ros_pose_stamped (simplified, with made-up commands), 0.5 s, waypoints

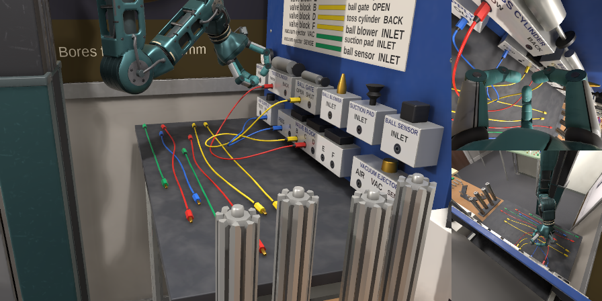R 426 130 188, 66 -21 -72, 5 -95 32, 22, tips 0 -19 137, 16 9 136, -17 10 137. Base. Camera 55 -895 375, 25 91 -34, 97 -26 1
pose: {position: {x: 0.4259, y: 0.1296, z: 0.1877}, orientation: {x: 0.923, y: 0.079, z: 0.346, w: 0.145}}
gripper: {position: 0.0216}
thumb: {thumb_x: 0.0000, thumb_y: -0.0194, thumb_z: 0.1367}
index: {index_x: 0.0160, index_y: 0.0092, index_z: 0.1362}
middle: {middle_x: -0.0169, middle_y: 0.0097, middle_z: 0.1366}
base: {forward: 0.0000, left: 0.0000, turn_left: 0.000}

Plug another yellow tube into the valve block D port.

pose: {position: {x: 0.4131, y: -0.0629, z: 0.1562}, orientation: {x: 0.943, y: -0.157, z: 0.215, w: 0.199}}
gripper: {position: 0.0217}
thumb: {thumb_x: 0.0000, thumb_y: -0.0193, thumb_z: 0.1367}
index: {index_x: 0.0163, index_y: 0.0091, index_z: 0.1362}
middle: {middle_x: -0.0175, middle_y: 0.0099, middle_z: 0.1364}
base: {forward: 0.0003, left: 0.0000, turn_left: -0.001}
